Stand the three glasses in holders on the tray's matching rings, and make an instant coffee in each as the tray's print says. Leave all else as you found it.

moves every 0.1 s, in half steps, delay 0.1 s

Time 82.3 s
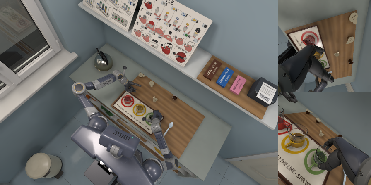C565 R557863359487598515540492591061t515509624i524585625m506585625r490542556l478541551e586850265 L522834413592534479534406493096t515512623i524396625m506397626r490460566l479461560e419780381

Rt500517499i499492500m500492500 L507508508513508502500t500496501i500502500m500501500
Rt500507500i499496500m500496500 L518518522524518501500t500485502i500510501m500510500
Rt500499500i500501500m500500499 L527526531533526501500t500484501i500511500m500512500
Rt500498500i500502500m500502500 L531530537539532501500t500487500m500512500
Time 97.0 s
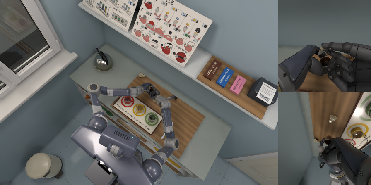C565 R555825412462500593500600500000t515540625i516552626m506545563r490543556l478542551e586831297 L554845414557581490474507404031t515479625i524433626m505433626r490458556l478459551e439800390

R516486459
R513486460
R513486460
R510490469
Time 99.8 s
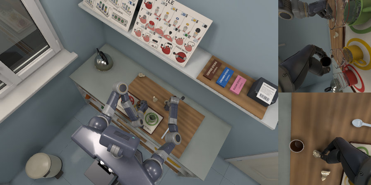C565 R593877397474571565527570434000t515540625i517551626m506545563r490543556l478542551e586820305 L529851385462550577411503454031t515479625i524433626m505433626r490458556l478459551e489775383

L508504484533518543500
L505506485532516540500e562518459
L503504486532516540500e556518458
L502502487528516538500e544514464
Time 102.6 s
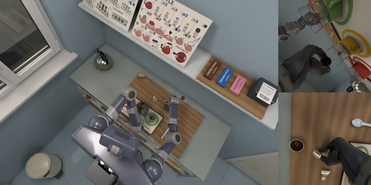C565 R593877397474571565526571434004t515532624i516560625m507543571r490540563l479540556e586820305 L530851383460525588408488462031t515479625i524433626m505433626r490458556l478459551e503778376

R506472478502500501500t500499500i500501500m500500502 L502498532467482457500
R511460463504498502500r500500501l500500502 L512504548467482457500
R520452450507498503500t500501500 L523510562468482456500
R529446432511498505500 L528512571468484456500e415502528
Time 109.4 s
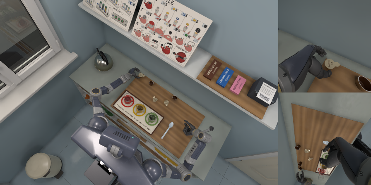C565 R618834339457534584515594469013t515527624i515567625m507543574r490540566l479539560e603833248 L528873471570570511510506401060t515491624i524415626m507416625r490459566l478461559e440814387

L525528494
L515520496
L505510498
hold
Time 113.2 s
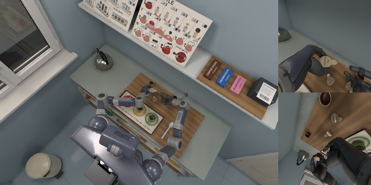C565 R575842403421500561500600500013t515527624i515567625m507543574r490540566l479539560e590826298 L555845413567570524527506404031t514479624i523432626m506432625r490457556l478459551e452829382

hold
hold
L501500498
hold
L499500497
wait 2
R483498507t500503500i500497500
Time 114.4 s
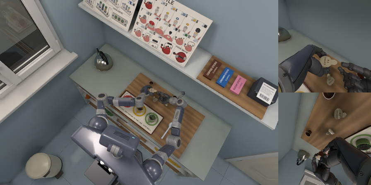C565 R569843408421500561500600500002t516534623i516559624m507543573r490540565l479539559e588826300 L555845413567570524527506404031t514479624i523432626m506432625r490457556l478459551e452829382

R479498512t499494502i499506502m500500502r500500501l500500501
R489498504t500504499i500496499m500501500r500500499l500500499
Rt499493502i498507502m500500502r500500501l500500501
Ri499504501
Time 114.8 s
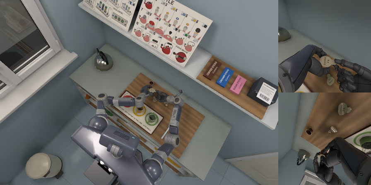C565 R565842410421500561500600500000t515536623i516558624m506544573r490540565l479539559e585825303 L555845413567570524527506404031t514479624i523432626m506432625r490457556l478459551e452829382

Rm500500501
hold
hold
Rt500505500i500496500
Rt500505500
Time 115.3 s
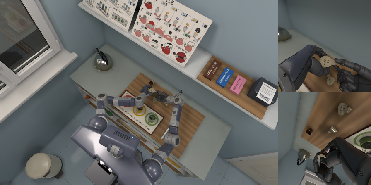C565 R565842410421500561500600500008t515531624i515563625m506544575r490540566l479539559e585825303 L555845413567570524527506404031t514479624i523432626m506432625r490457556l478459551e452829382

hold
Rt500504500i500496500
Rt500503500i500496500
Rt500503500i500496500
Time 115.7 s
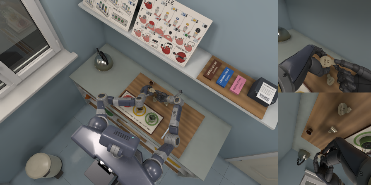C565 R565843410421500561500600500000t515537624i516558625m506544575r490540566l479539559e585825303 L555845413567570524527506404031t514479624i523432626m506432625r490457556l478459551e452829382

Rt500504500i500495500
Ri500495500
Rt500504500i501495499
Rt500504500i501494498
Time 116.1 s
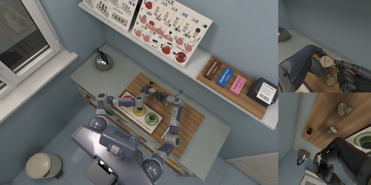C565 R565843410421500561500600500000t515540624i516553626m506544575r490540566l479539559e585825303 L555845413567570524527506404031t514479624i523432626m506432625r490457556l478459551e452829382

Rt500506500i501494498
Rt500506500i501495499
Rt501507497i501493498m500500499
Rt502518492i503481492m500500497r500501498l500500498
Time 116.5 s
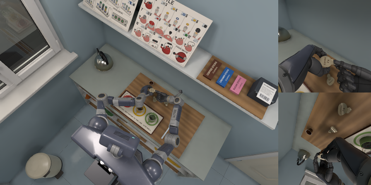C565 R565843410421500561500600500000t515541626i516554626m506544575r490540566l479539559e585825303 L555845413567570524527506404031t514479624i523432626m506432625r490457556l478459551e452829382

Rt503531487i506470485r500500497l501500497
Rt503534485i505468483m500500497
Rm500500497r500500497l501501497
Rm500500497r500500497
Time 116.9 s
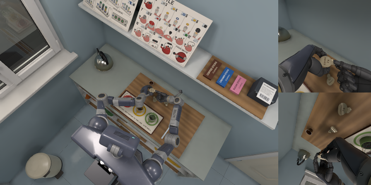C565 R565843410421500561500600500000t514542625i517554626m506544571r490540563l479539557e585825303 L555845413567570524527506404031t514478624i523432626m506432625r490457556l478459551e452829382

Rm500500497l500500498
Rm500500497r500500497l500500498
Rm500500497l500500498
R499496497m500500497r500501497l500501498
R499494497m500500497l500501498
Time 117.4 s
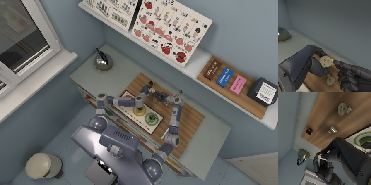C565 R565842410421500561500600500000t514542625i517554626m506544567r490540559l479540553e585825303 L555845413567570524527506404031t514478624i523432626m506432625r490457556l478459551e452829382

R497490496
R496488498m500501498r499501499l500501499
R495488497
R493488497
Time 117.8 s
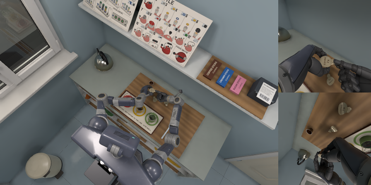C565 R565841410421500561500600500000t514542625i517554626m506544564r490541557l478541552e586825303 L555845413567570524527506404031t514478624i523432626m506432625r490457556l478459551e452829382

R492488498r500501499
R492488498
R490486497r500502499
R489486499
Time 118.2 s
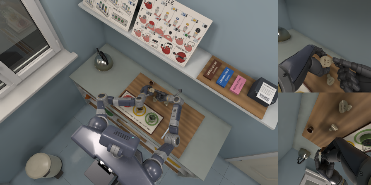C565 R563839411421500561500600500000t514542625i516554626m506545563r490542556l478542551e586824303 L555845413567570524527506404031t514478624i523432626m506432625r490457556l478459551e452829382

R487486498
R487486498
R486486497
R483484498
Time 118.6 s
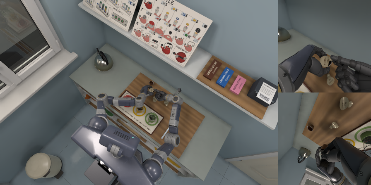C565 R561836411421500561500600500000t514542625i516554626m506545563r490543556l478542551e585824303 L555845413567570524527506404031t514479624i523432626m506432625r490457556l478459551e452829382

R483482498e501492503
R484480501e501488503
R485478499
R483476498
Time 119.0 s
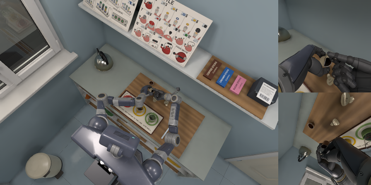C565 R557832411421500561500600500000t514542625i516554626m506545563r490543556l478542551e586823304 L555845413567570524527506404031t514478624i523432626m506432625r490457556l478459551e452829382

R485474499
R490470497
R503474493
R521482484
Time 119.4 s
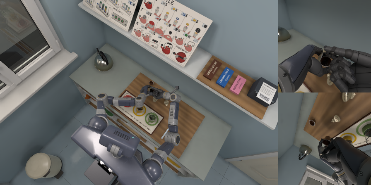C565 R554827412421500561500600500000t514542625i516554626m506545563r490543556l478542551e586821305 L555845413567570524527506404031t514478624i523432626m506432625r490457556l478459551e452829382

R532486475
R533486474
R532486475
R534486476
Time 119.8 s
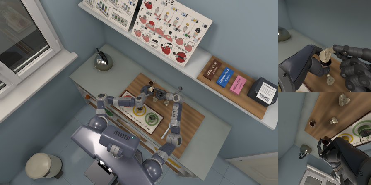C565 R560823408421500561500600500000t514542625i516554626m506545563r490543556l478542551e589821302 L555845413567570524527506404031t514478624i523432626m506432625r490457556l478459551e452829382

R525488481
R510494489
R500498496
hold
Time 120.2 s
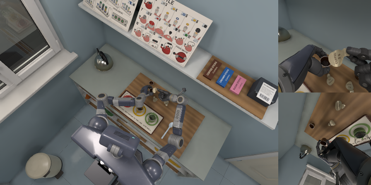C565 R565821404421500561500600500000t514542625i516554626m506545563r490543556l478542551e591821300 L555845413567570524527506404031t514478624i523432626m506432625r490457556l478459551e452829382

hold
R495526497491500487500 L478500496505504513500
R487556498481502475500e500484509 L453500493511510528500
R480578499473502465500 L433502492516514536500
R478590500467500457500 L420504490518516545500e448460510
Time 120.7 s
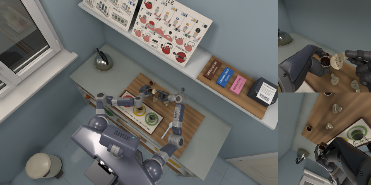C565 R564828404422512561509599493000t514542625i516554626m506545563r490543556l478542551e591819301 L550846413560576524523513403031t514478624i523432626m506432625r490457556l478459551e448827383

R478598500466500457500 L417504488518518549500e448452510
R479600501466500455500 L417504488520518550500e450450507
R482602500467500457500 L417506488521518548500e448450501
R487604496470500461500 L418506487519516547500e453448500
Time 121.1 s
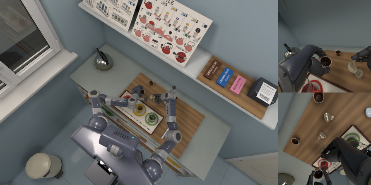C565 R560852405432551553540586469000t514542625i516554626m506545563r490543556l478542551e585814309 L530847411534589531502532405031t514478624i523432626m506432625r490457556l478459551e436817385

R503592486481502475500 L418506487518516549500e454446498
R520576477494502490500 L418506487520518550500e459446493
R531550473 L423508485520518550500e463446493
R527526476 L429508486518516549500e473444496
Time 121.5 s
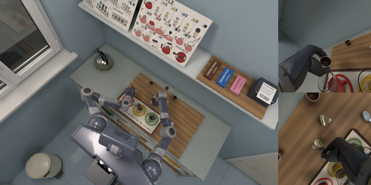C565 R561873402444571544555571456000t514543625i516554626m506545563r490543556l478542551e577816313 L510849410505590542475542413031t514478624i523432626m506432625r490457556l478459551e425805384

R516510486 L450506489519516547500e499450506
R503502495 L474506490519518547500e532462518
L497506492520518550500e558476528
L511506492520516550500
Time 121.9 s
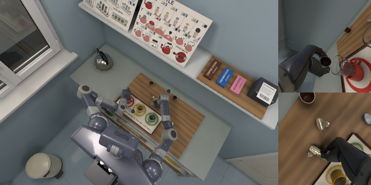C565 R564877400444570544555571457000t514543625i516554626m506545563r490543556l478542551e580819310 L498851408480580557448540425031t514478624i523432626m506432625r490457556l478459551e425795385

L514504489519516547500e578484527
L513504486519518547500e576484521
L513502486519518547500e577488515
L511502486519516547500e579490512
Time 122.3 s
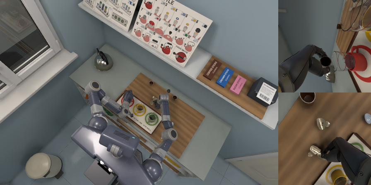C565 R564877400444570544555571457000t514543625i516554626m506545563r490543556l478542551e580819310 L500851407462559572426527439031t514478624i523432626m506432625r490457556l478459551e441791390

L511504486518516549500
L509504486519518547500
L506504487517516542500
L505504489516512536500e537506502
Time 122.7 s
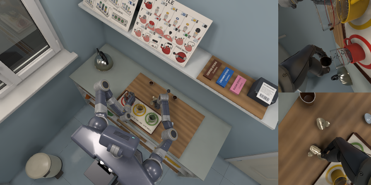C565 R564877400444570544555571457000t514543625i516554626m506545563r490543556l478542551e580819310 L502851405456531584412505452031t514478624i523432626m506432625r490457556l478459551e457789392

L503502490511510528500e513520500
L502502492506506519500e497520501
L500500496505504509500e496512500
hold
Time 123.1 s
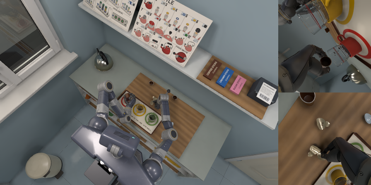C565 R564877400444570544555571457000t514543625i516554626m506545563r490543556l478542551e580819310 L503851403458513590409489459031t514478624i523432626m506432625r490457556l478459551e461792392

L499500497500500500500
hold
hold
hold
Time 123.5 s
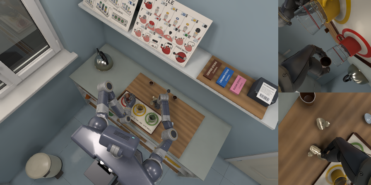C565 R564877400444570544555571457000t514543625i516554626m506545563r490543556l478542551e580819310 L503851403458512590409489460031t514478624i523432626m506432625r490457556l478459551e461793392

hold
hold
R502498496 L500496496
hold
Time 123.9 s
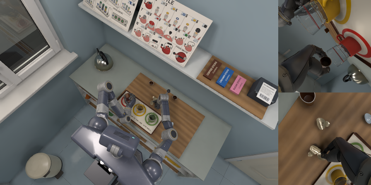C565 R564877400444570544555571457000t514543625i516554626m506545563r490543556l478542551e580819310 L503851403458512590409489460031t514478624i523432626m506432625r490457556l478459551e461793392

hold
R500498496
hold
hold
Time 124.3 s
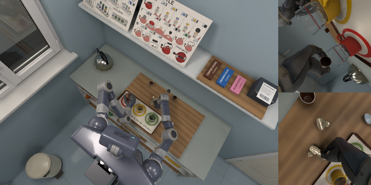C565 R565877399444570544555571457000t514543625i516554626m506545563r490543556l478542551e580819310 L503851403458512590409489460031t514478624i523432626m506432625r490457556l478459551e461793392

Rt504531486i506467483 L499498502494494486500e466524497
Rt503521491i504477489m500500502r500499502l500500501 L497496505488488470500
Rt502501498i501496497m500499507r500498506l501497503 L494494508484486459500
Rt501486499i498511499m500500508l501498507 L493494510482484454500
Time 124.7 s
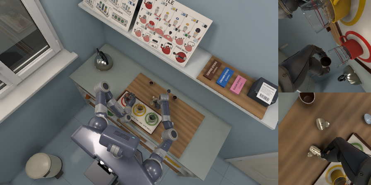C565 R565877399444570544555571457000t514543625i517554626m506545564r490543557l478542552e580819310 L502851404456525586411500454031t514478624i523432626m506432625r490457556l478459551e454796392

Rt501484499i498513499m500500506r500499504 L491494509480482450500
R502496496t501483500i498514500r500500502l500500504 L490494511479482447500
R507486490t500493500i499506500m500500502r500500502 L495494520479482447500
R515472483i500501500r500500502l500500502 L502494532478484449500
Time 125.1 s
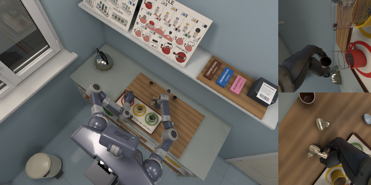C565 R565876399444570544555571457014t515527624i515567625m506544571r490541562l479539558e580819310 L501851407460555574423524441031t514478624i523432626m506432625r490457556l478459551e439800390

R528460469502502501500t500501500m500500502r500500502 L518494551477484451500e448512479
R540452455505504504500t500501500r500500502 L531494569475486450500e463516480
R555450438507510508500m500499501 L536494577475486450500e468520482
R564448424511514510500m500499501r500499501 L535494579475486450500e480524486
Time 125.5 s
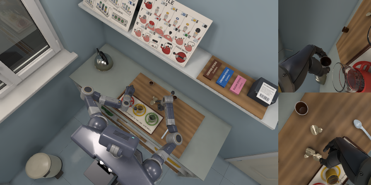C565 R572867392444568547553573457014t515527624i515567625m507544573r490541565l478539560e588819303 L506852419478579557444537426031t514478624i523432626m506432625r490457556l478459551e427803385

R567448417513516511500r500499501 L536494577475486450500e494528490
R568450415514516513500 L535496579475486450500e503534493
R567452417514516513500 L535498579474488448500e509532495
R567452417513516511500 L535498579474488448500e516528499
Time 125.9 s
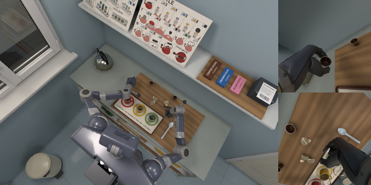C565 R587856374446558561541581459013t515527624i515567625m507543574r490540566l479539560e601825283 L515851437506592538468538413031t514478624i523432626m506432625r490457556l478459551e424809382

R567452417513516511500 L535498579475486450500e527528504
R567452417514518511500 L535502579475486450500e535530506
R567454417514518513500 L536512577475486450500e541530507
R566454419513516511500 L535526575475486450500e547528507
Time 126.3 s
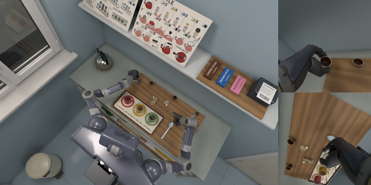C565 R603845356451546574528589463013t515527624i515567625m507543574r490540566l479539560e604830263 L524851455539589522491527404031t514478624i523432626m506432625r490457556l478459551e429815383

R559458429511514510500 L531550569477488456500e555532507
R549464439511512510500 L529572559481490462500e558534504
R536472453508508506500 L522578542487492472500e554532499
R525480468505506504500 L516576528492494480500e549524499
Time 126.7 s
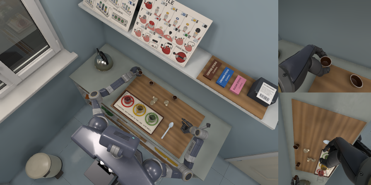C565 R615836342456536582518593468013t515527624i515567625m507543574r490540566l479539560e604832249 L531863469565575512506511401031t514478624i523432626m506432625r490457556l478459551e440822384

R513488482 L508568515494496488500
L504556506497498496500
L502540501
L501528498500500500500
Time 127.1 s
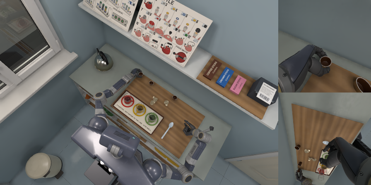C565 R618834339457535583516594469013t515527624i515567625m507543574r490540566l479539560e604831247 L533876473570571511510506401031t514478624i523432626m506432625r490457556l478459551e448826383

L500514496
L499502497
hold
hold
hold
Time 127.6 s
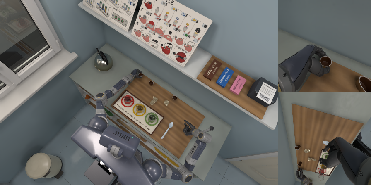C565 R618834339457535583516594469013t515527624i515567625m507543574r490540566l479539560e604831247 L533879473570571511510506401031t514478624i523432626m506432625r490457556l478459551e450827383

hold
R497500501
hold
hold
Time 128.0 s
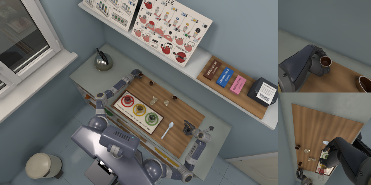C565 R618834339457535583516594469013t515527624i515567625m507543574r490540566l479539560e604831247 L533879473570571511510506401031t514478624i523432626m506432625r490457556l478459551e450827383

hold
R510490498494500488500 Lt501488498i500506499m500506499
R523480498486502473500 Lt500499500i500501500m500501500
R531474500481502462500 Lt500502500i500499500m500499500
R538472500475500455500e532432516 Lt500502500i499498500m500497500
